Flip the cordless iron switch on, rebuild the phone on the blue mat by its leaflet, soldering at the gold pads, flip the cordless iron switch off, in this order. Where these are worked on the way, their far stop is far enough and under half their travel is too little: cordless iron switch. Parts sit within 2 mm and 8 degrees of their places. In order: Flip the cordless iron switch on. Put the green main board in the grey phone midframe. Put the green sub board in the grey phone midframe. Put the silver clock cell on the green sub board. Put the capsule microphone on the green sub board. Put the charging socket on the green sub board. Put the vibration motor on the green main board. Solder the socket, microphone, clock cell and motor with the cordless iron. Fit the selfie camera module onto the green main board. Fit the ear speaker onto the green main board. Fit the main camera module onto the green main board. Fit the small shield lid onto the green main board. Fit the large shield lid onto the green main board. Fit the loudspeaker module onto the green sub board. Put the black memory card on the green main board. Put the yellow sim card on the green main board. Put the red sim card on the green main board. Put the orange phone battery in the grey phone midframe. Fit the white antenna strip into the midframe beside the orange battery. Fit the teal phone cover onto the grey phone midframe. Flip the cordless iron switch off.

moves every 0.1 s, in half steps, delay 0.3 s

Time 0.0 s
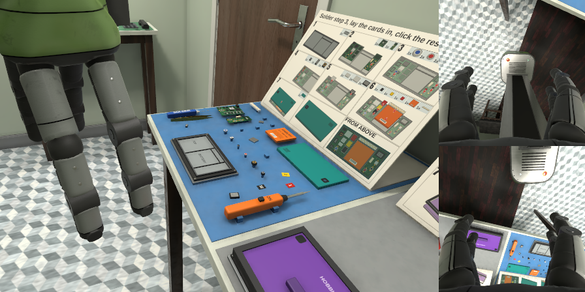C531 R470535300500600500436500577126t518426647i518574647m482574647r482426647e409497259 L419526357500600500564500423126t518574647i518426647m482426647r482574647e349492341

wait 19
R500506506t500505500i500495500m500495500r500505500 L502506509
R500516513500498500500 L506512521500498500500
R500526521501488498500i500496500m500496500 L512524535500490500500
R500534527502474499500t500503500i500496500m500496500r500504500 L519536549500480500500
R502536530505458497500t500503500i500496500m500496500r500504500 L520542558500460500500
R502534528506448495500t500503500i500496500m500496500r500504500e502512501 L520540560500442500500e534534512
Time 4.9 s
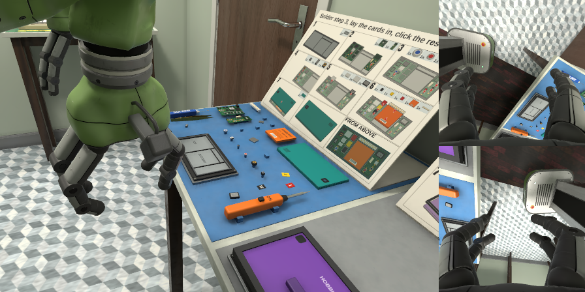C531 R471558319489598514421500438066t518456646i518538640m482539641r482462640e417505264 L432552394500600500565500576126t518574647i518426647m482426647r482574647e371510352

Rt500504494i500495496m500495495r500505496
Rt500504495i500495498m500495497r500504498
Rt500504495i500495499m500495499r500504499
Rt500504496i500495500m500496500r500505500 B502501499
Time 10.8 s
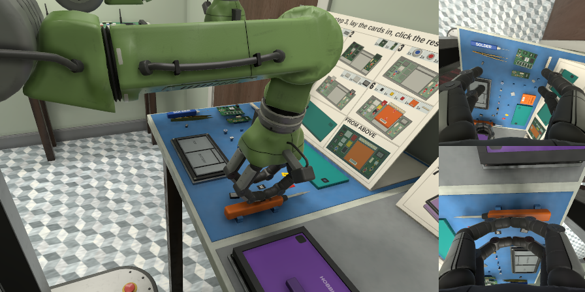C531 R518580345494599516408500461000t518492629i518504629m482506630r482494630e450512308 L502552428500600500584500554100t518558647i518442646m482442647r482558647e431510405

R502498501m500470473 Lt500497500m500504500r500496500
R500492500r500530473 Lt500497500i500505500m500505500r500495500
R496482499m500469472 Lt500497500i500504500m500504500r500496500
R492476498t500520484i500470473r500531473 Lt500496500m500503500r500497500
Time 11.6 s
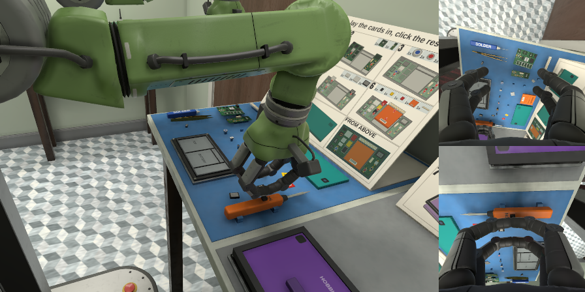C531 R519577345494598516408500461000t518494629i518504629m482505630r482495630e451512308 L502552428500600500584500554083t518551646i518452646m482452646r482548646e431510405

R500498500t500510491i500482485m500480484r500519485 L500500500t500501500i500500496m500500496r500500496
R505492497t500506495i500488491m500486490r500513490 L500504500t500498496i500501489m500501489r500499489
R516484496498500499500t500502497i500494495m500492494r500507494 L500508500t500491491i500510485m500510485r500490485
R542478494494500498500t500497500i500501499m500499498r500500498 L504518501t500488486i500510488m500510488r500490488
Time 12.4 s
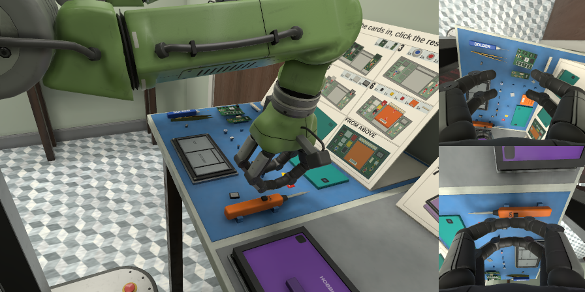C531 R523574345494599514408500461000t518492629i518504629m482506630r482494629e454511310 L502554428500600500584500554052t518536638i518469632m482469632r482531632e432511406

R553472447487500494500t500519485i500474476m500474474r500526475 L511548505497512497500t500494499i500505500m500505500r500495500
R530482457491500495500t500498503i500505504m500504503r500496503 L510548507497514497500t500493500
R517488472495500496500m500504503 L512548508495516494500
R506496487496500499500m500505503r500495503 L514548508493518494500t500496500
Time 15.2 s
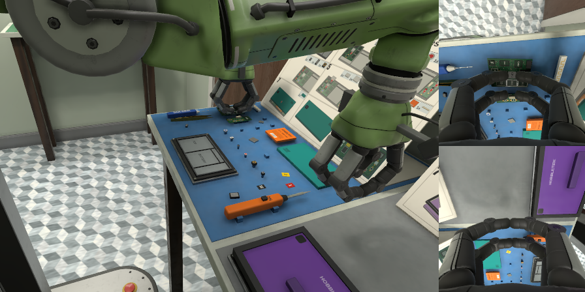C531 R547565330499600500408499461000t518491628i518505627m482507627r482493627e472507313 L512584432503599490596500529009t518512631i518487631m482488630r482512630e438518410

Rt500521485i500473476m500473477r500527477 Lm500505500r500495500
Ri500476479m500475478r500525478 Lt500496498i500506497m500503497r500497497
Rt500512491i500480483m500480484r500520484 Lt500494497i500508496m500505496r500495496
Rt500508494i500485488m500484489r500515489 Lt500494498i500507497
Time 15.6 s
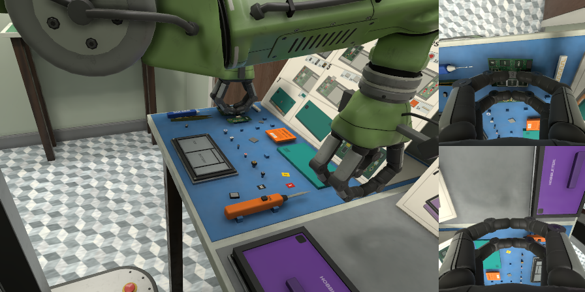C531 R547565330499600500408499461000t518493626i518504626m482506626r482494626e472507313 L512584432503599490596500529010t518514631i518488631m482493631r482507631e438518410

Rt500504496i500490492m500489493r500510493 Lt500495498m500504498r500496498
Rt500500499i500496497m500495497r500505498 Li500508497m500505498
Rt500497502i500502501m500501501r500499501 Lt500495497i500509495m500505497r500495497
Rt500495503i500506503m500505503r500495503 Lt500494497i500510495m500506496r500494496
hold
Rt500503499i500496498m500497498r500503498 Lt500493496i500512494m500508496r500492496
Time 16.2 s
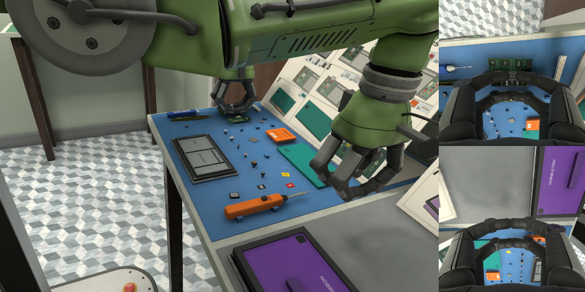C531 R547565330499600500408499461000t518492626i518504626m482506627r482494626e472507313 L512584432503599490596500529008t518512631i518489631m482494630r482506630e438518410

Rt500513492i500482487m500482487r500517487 L498494499
Rt500520484i500472475m500473475r500527476 L497486495t500492495i500513492m500509494r500491494
Rt500516488i500478481m500478481r500522482 L488482476
Rt500511492i500482486m500482486r500518487 L477484451500498500500t500491494i500514491m500510493r500490493
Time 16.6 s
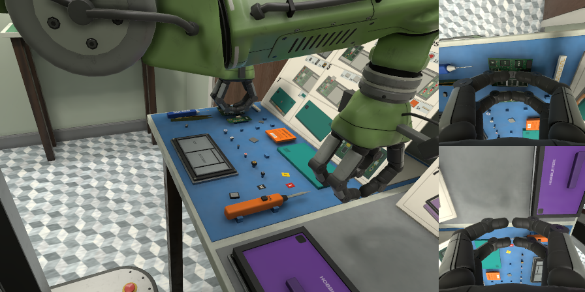C531 R547565330499600500408499461003t518489629i518508628m482509629r482491628e472507313 L512584432503599490596500529008t518512631i518489631m482494629r482506629e438518410

Rt500507496i500487491m500487491r500513492 L466488425500496500500
Rt500503498i500492495m500493495r500507496 L459492406500494500500
Rt500499500i500498499m500498499r500502499 L452496396500494500500
Rt500495503i500505503m500504503r500495503 L452498394500492500500
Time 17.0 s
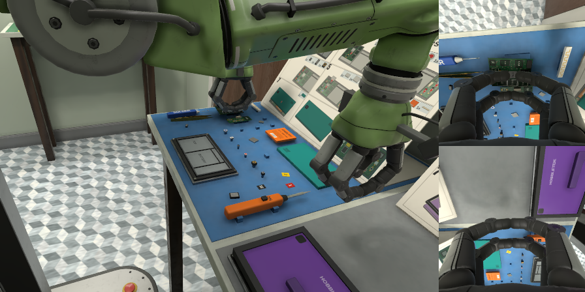C531 R547565330499600500408499461000t518493626i518504626m482506626r482494626e472507313 L510581427503599490595500530007t518512631i518489631m482494629r482506629e435518407

Rt500495503i500506503m500505503 L452500394498492501500
Ri500505502m500504502 L454500396498494501500
Rt500507495i500490493m500490493r500510493 L460500409498494501500
Rt500517487i500477481m500477481r500523482 L467502428
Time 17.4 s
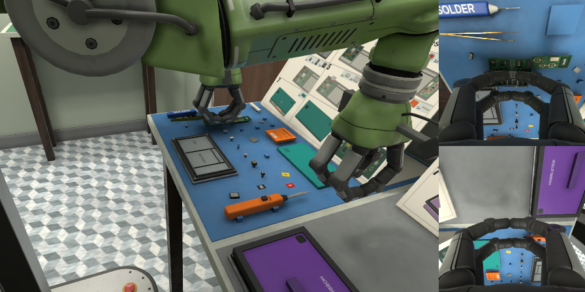C531 R547565330499600500408499461000t518491628i518505627m482507627r482493627e472507313 L500580406504600491594499534007t518512631i518489631m482494629r482506629e421520401

Rt500520484i500473475m500473476r500527476 L478506454498498499500
Rt500515490i500478482m500478482r500522483 L488510476498498499500
Rt500511494i500482487m500482487r500518488 L495508490
Rt500507496i500487491m500487492r500513492
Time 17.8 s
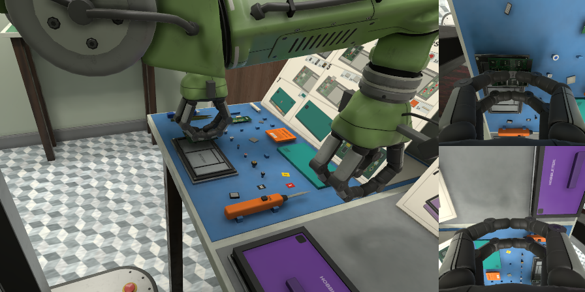C531 R547565330499600500408499461000t518493626i518504626m482506626r482494626e472507313 L492580387504600491592500538007t518512631i518489631m482494629r482506629e413520401

Rt500503498i500492495m500492495r500508496
Rt500499500i500498499m500497499r500502499
Rt500495502i500505502m500504502r500496502 Lt500489493i500517489m500512492r500487492
Rt500495503i500506503r500495503 L498500501t500484490i500523483m500519486r500481486
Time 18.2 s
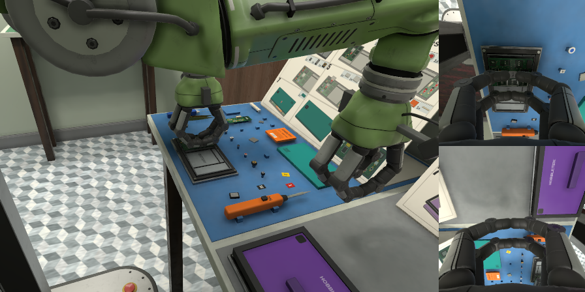C531 R547565330499600500408499461000t518493627i518504627m482506626r482495626e472507313 L491582384504599491592500539007t518512631i518489631m482494629r482506629e412521401

Rt500496502i500505502m500504502 L499502504t500483488i500525481m500521484r500479484
Rt500507496i500490494m500490494r500510494 L499506504t500482487i500526480m500522483r500478483
Rt500517488i500477482m500477483r500523482 L499506502t500482487m500521484r500479484
Rt500521484i500472475m500473476r500527476 L498506499
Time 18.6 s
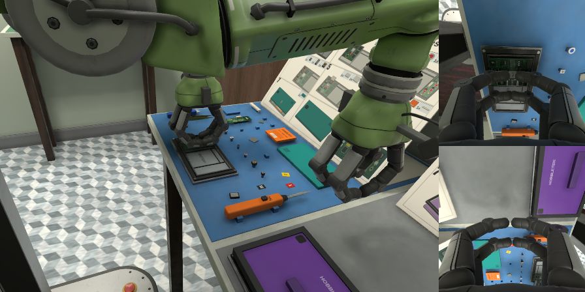C531 R547565330499600500408499461004t518488629i518508629m482509628r482491628e472507313 L491582384504599491592500539007t518512631i518489631m482494629r482506629e412521401

Rt500515489i500478481m500476480r500524480 L498506499
Rt500511493i500482487m500482487r500518487 L498510499
Rt500507495i500487490m500487491r500513491 L496514501
Rt500503498i500492495m500492496r500508495 L496518501
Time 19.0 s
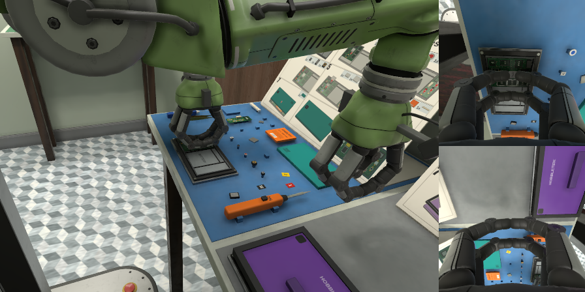C531 R547565330499600500408499461000t518493626i518504626m482505626r482494626e472507313 L491583384504599491592500539007t518512631i518489631m482495629r482505629e412521401

Rt500499500i500498499m500498499r500502499 L496522501
Rt500495502i500505502m500504502r500496502 L496522501
Rt500495502m500505502r500496502
Ri500505502m500504502 Lt500483489i500527482
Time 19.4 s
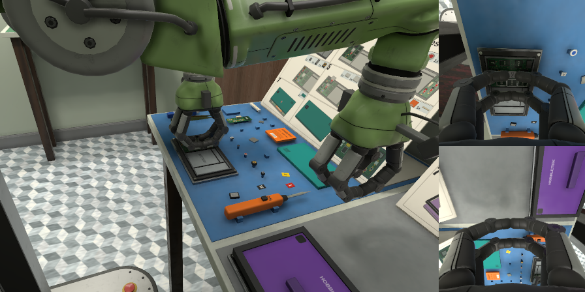C531 R547565330500600500408500461000t518493627i518504627m482505626r482494627e472507313 L491584385505599491592499539008t518511630i518488631m482495629r482505629e412521401

Rt500507496i500490494m500490494r500510494
Rt500517489i500477483m500477483r500523483
Rt500520485i500473476m500473477r500527477
Rt500515489i500478481m500477481r500523481
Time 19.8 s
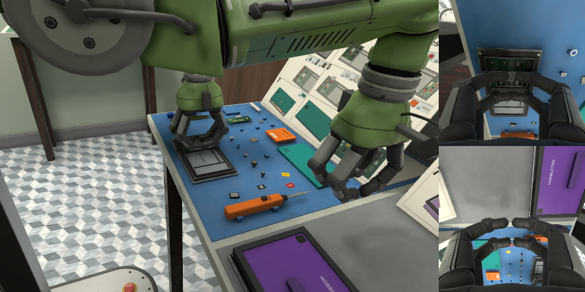C531 R546565330500600500408500461004t518488629i518508628m482509628r482491628e472507313 L491584385505600491592499539008t518511630i518488630m482495629r482505629e412521401

Rt500511493i500482487m500482487r500518487 L494514500
Rt500507495i500487491m500487491r500513491 L494506500
Rt500503498i500493495m500492495r500508495 L496502501t500490494i500516492m500513492r500487492
Rt500499500i500499499m500498499r500502499 L496502501t500499499i500502499m500502499r500498499
Rt500495502i500505502m500504502r500496502 L496498501498502499500t500501499i500499499m500499500r500501500
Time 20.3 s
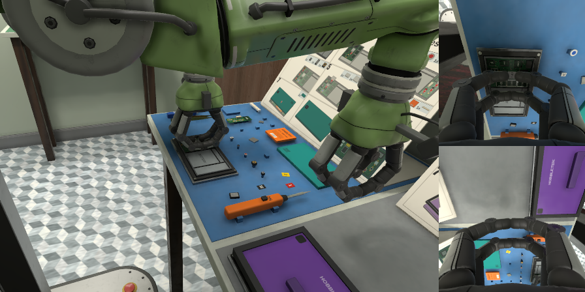C531 R547565330500600500408500461000t518493626i518504626m482505626r482494626e472507313 L491584385505600492592499539008t518511630i518488630m482495629r482505629e412521401

Rt500495503i500506503m500505503r500495503 L498490506t500502500i500498500m500499500r500501500
Ri500504502m500504502r500496502 L504484514498510499500t500500499i500499500m500501499r500499499
Rt500506496i500491494m500491494r500509494 L512486524500524500500t500502500i500498500m500498500r500502500
Rt500516489i500478483m500478484r500522483 L518492537500542500500t500502500i500498500m500493500r500506500
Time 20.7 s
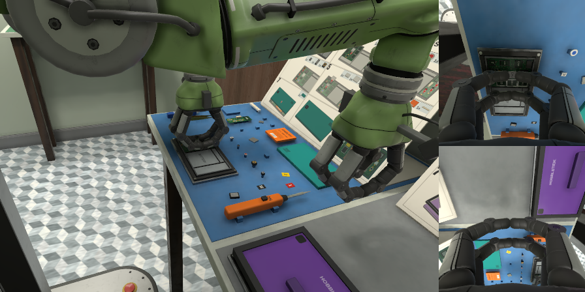C531 R547565330499600500408499461000t518491627i518505627m482506627r482493627e472507313 L491584385504599491592500539008t518512630i518488630m482494629r482506630e412521401

Rt500521484i500473476m500473476r500528476 L526494547500556500500m500493501r500507501
Rt500516489i500478481m500477481r500523481 L526496554500564500500t500501501
Rt500511493i500482486m500482487r500519486 L528496554501566498500t500500501
Rt500507495i500486490m500486491r500514490 L527498556502568499500
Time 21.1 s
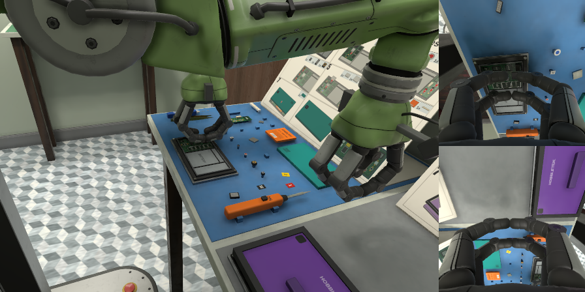C531 R547565330499600500408499461000t518492626i518504626m482505626r482494626e472507313 L493581390502599490597500522012t518514630i518486630m482491629r482509630e415520400

Rt500503498i500492495m500492496r500509495 L528498554502568499500
Rt500499500i500497498m500497499r500503498 L528498554500568500500
Rt500495502i500504502m500503502r500497502 L528498554500568500500
Rt500495503i500505503m500505503r500495503 L526498552502568499500
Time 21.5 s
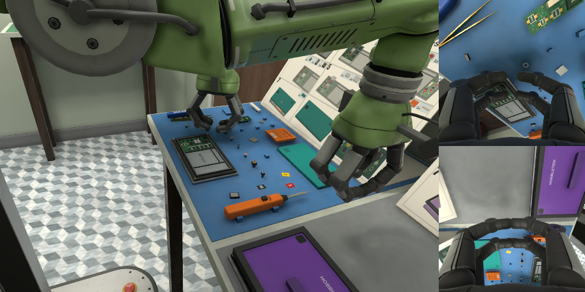C531 R547565330499600500408499461000t518494626i518504626m482505626r482494626e472507313 L499581401497599489597500475014t518515631i518485630m482486630r482514630e424519401

Rr500496502 L526498552502568499500
Rt500506496i500492494m500491494r500509494 L522500546500562500500
Rt500516489i500478483m500478483r500522483 L518498539500552500500
Rt500521484i500473475m500473475r500528475 L512500529501538498500
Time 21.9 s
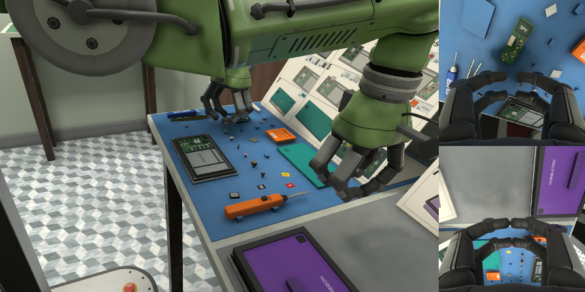C531 R547565330499600500408499461000t518490628i518505627m482507627r482493628e472507313 L505581411493599491577500437014t518514631i518485630m482486630r482514631e434516404

Rt500516489i500478481m500477481r500523481 L509504519501522498500
Rt500511493i500482486m500482486r500519486 L505508512501510498500
Rt500507495i500486490m500487491r500514491
Rt500503498i500492495m500492495r500508495
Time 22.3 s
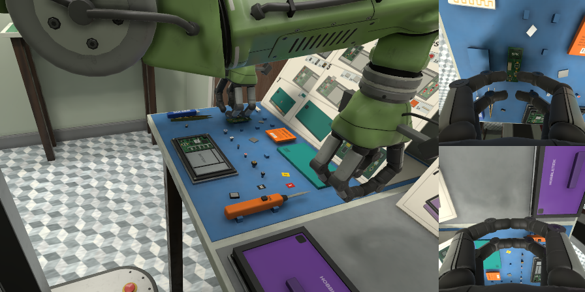C531 R547565330499600500408499461000t518493626i518504626m482505626r482494626e472507313 L510581421490599495543500410014t518514631i518485630m482486630r482514631e441513406

Rt500499500i500497499m500498499r500503499
Rt500495502i500504502m500504502r500496502
Rt500495503i500505503m500505503r500495503 L498502499
Rt500496502i500505502m500504502r500496502 L496508499502500501500
